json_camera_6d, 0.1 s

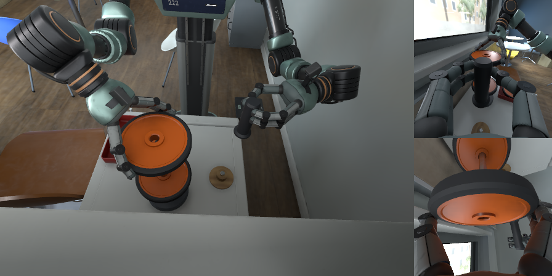R -119 6 434, 50 64 58, 34 -76 55, 126, tips 0 -84 139, 12 85 139, -12 86 139. L 98 -63 431, -94 29 -18, -34 -78 52, 25, tips 0 21 145, 12 -21 146, -12 -22 146. Base. Camera 677, 7 -57 -82
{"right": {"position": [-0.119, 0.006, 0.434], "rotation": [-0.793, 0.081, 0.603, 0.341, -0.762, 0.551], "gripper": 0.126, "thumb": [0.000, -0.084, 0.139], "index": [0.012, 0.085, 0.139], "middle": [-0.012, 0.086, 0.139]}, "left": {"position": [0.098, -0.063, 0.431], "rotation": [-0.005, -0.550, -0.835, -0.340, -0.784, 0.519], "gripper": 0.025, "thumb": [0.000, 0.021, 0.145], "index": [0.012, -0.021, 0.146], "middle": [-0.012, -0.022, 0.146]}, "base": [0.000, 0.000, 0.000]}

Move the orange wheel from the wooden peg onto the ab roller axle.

{"right": {"position": [-0.111, -0.001, 0.434], "rotation": [-0.797, 0.083, 0.599, 0.339, -0.758, 0.557], "gripper": 0.126, "thumb": [0.000, -0.049, 0.149], "index": [0.012, 0.058, 0.148], "middle": [-0.012, 0.054, 0.149]}, "left": {"position": [0.106, -0.069, 0.433], "rotation": [-0.002, -0.553, -0.833, -0.342, -0.783, 0.520], "gripper": 0.010, "thumb": [0.000, -0.011, 0.128], "index": [0.012, 0.007, 0.134], "middle": [-0.012, 0.007, 0.133]}, "base": [0.002, -0.004, -0.011]}
